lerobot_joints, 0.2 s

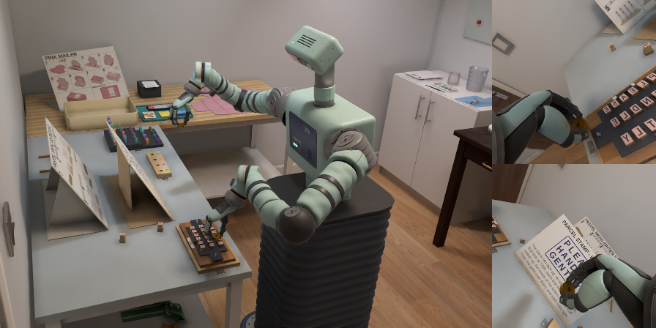R joints 10 71 26 127 111 -109 55, 398 -382 279, 0 0 -100, 98 20 0, 18, tips 12 22 105, 19 54 105, 5 53 105. L joints 67 47 -73 128 74 -121 143, 422 103 108, 0 0 -100, -98 -18 0, 18, tips 13 -23 105, 21 -53 105, 5 -54 105. Torso joints 247. Base. Camera 849 1286 970, -36 -82 -44, -93 37 5
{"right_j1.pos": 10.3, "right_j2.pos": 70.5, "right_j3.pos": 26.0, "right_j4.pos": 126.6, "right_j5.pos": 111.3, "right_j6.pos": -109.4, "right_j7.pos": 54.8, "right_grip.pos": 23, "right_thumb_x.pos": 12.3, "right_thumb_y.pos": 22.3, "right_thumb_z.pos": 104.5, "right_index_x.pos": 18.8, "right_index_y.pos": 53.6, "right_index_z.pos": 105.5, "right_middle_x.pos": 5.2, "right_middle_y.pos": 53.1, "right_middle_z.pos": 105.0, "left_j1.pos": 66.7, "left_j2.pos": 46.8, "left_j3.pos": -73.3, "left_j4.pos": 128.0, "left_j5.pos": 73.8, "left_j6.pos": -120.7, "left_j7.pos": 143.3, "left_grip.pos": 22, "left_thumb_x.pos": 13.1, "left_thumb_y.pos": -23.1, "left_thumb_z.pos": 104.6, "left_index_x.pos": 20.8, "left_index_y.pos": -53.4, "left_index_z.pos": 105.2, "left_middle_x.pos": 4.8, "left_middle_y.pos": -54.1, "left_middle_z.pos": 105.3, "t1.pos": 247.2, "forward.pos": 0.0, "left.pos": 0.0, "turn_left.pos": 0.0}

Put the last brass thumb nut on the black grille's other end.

{"right_j1.pos": 14.7, "right_j2.pos": 64.1, "right_j3.pos": 19.6, "right_j4.pos": 126.0, "right_j5.pos": 113.8, "right_j6.pos": -108.5, "right_j7.pos": 39.7, "right_grip.pos": 4, "right_thumb_x.pos": 13.9, "right_thumb_y.pos": 39.1, "right_thumb_z.pos": 99.6, "right_index_x.pos": 18.1, "right_index_y.pos": 42.8, "right_index_z.pos": 102.0, "right_middle_x.pos": 5.1, "right_middle_y.pos": 46.9, "right_middle_z.pos": 102.5, "left_j1.pos": 66.5, "left_j2.pos": 46.8, "left_j3.pos": -73.4, "left_j4.pos": 127.9, "left_j5.pos": 73.5, "left_j6.pos": -120.4, "left_j7.pos": 143.1, "left_grip.pos": 4, "left_thumb_x.pos": 14.3, "left_thumb_y.pos": -39.0, "left_thumb_z.pos": 100.2, "left_index_x.pos": 19.1, "left_index_y.pos": -45.0, "left_index_z.pos": 102.5, "left_middle_x.pos": 4.6, "left_middle_y.pos": -46.9, "left_middle_z.pos": 102.7, "t1.pos": 248.6, "forward.pos": 0.0, "left.pos": 0.0, "turn_left.pos": 0.0}
